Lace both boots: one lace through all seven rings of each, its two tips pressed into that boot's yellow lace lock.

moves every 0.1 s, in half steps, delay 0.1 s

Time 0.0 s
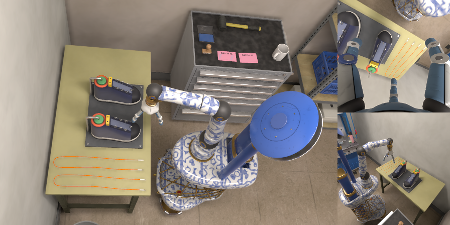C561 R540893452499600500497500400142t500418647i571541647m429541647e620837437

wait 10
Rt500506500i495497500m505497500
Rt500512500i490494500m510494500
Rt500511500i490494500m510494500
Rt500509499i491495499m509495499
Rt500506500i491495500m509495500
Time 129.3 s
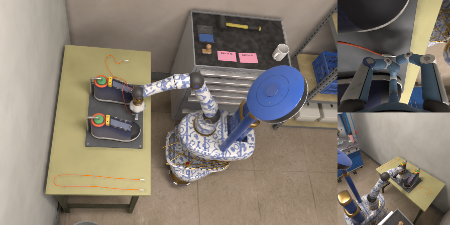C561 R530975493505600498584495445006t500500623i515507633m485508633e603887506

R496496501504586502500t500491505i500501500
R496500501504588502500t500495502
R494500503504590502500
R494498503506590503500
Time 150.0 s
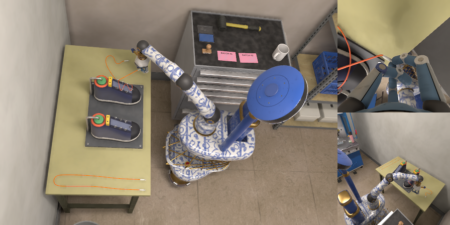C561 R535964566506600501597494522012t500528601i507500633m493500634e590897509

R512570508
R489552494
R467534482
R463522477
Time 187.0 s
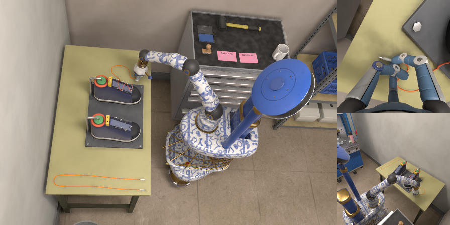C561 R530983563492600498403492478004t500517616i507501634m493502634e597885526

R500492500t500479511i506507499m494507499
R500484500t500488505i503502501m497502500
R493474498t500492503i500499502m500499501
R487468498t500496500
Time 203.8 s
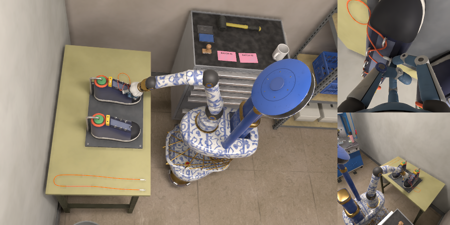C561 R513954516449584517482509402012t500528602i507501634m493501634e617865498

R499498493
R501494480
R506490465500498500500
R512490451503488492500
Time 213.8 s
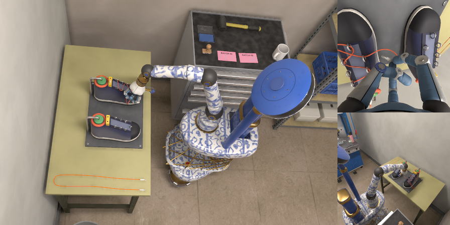C561 R518941500469592475463464415013t500528600i508502635m492501635e615866500

R472486564511430533500
R473496563509444530500
R478508558506466521500
R482516552504484510500
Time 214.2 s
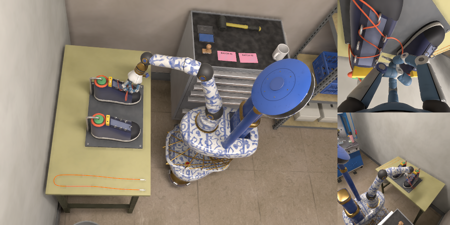C561 R512939513463586465514468406013t500527600i508502635m492501635e612869510

R488516538
R492512524
R497506511
hold
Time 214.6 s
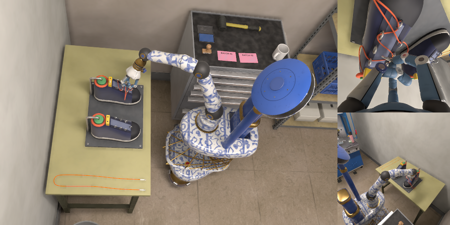C561 R509942521462585464519470407013t500528600i508502635m492501635e608873515

hold
hold
hold
R499502501
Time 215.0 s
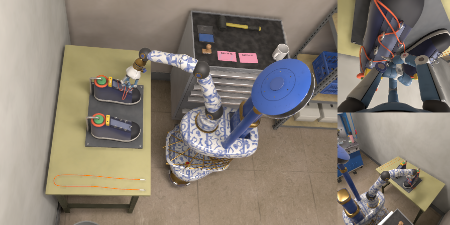C561 R509942521462585465519470407013t500527600i508502635m492501635e608873515

R496506501
R491512502499502501500
R487516504
R488514508501504499500
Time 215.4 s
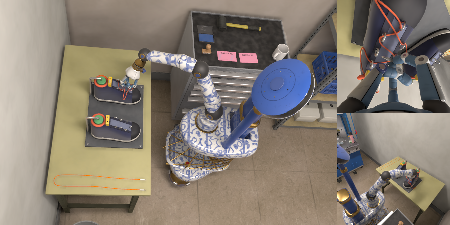C561 R508944521461585464518469407013t500528600i508502635m492501635e607873516

R490512509504504499500
R492510512510504499500
R495510513516506499500
R497508514517508498500
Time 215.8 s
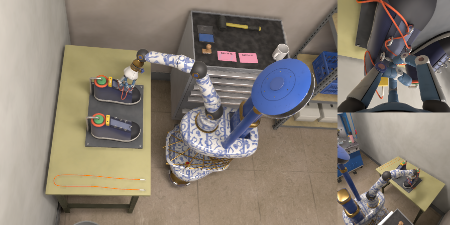C561 R506947524461587470515474405013t500528600i508502635m492501635e605875516

R497506514517508498500
R497506514517506498500
R500506511517506498500
R500504508513506499500
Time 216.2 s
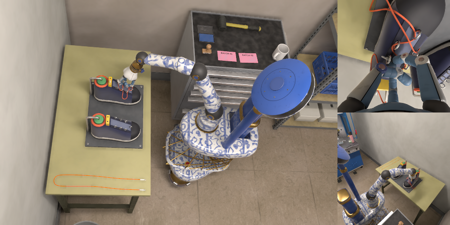C561 R505948527461591483510486401013t500527600i508502635m492501635e604874513

R500502506508504500500
R500500503
hold
hold
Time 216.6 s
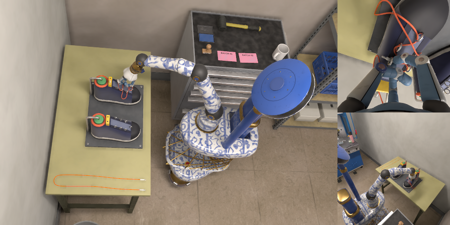C561 R505949528461591489507491401013t500528600i508502635m492502635e605873510

hold
Rt500500499i493499496m507499495
Rm507499496
hold
Rt500499500
hold
Ri496499498m505499498
Ri503502502m497502502
Rt500500499i502501500m498501500
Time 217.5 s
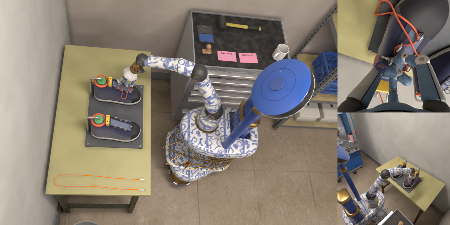C561 R505949528461591489507491401013t500527599i508502635m492502635e605873510

hold
Ri504502502m496501502
Rm496502502
Rt500501501i503503502
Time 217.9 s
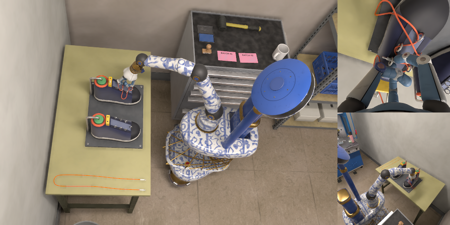C561 R505949528461591489507491401017t500527598i511504636m489504636e605873511

Ri503503502m497503502
Rt500499500i503503502m497504502
Rt500499501i503503502
Rt500499500i503503502m497503502
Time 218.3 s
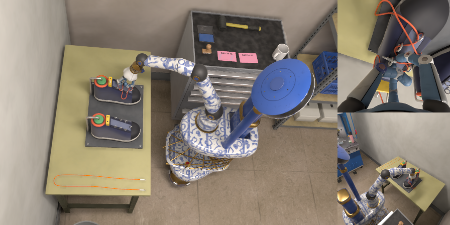C561 R505949528461591489507491401023t500527599i515507639m485507638e605873511

Rt500500499i503503502m497504502
Ri503503502m498504502
Ri504502502m498504502
R500500500t500491515i488493492m511494493
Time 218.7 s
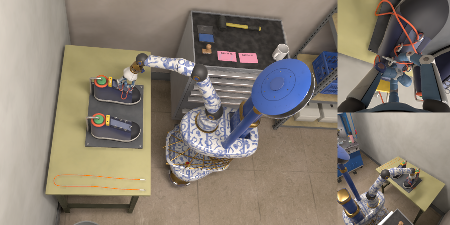C561 R505949528461591489507491401027t500527598i518511641m485509639e605873511

R503496500t500465532i492495491m507495491
R506490500t500463528i498499492m500498492
R511482500499502499500t500470519m494503498
R514476501496508498500t500481510
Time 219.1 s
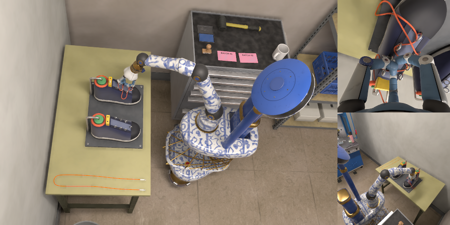C561 R506947528461591489507491401005t500496626i512507633m488505632e605873510

R514476503487526498500
R511482503480546496500t500495501
R506490503471564494500
R503492503465576494500
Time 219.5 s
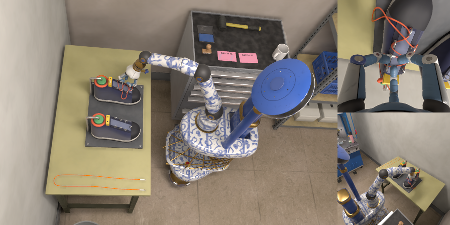C561 R509943529460591488482479404018t500483633i515509633m485509632e608871509

R503494506461582493500
R503496506458582493500
R501498507458582493500
R501498504459582491500
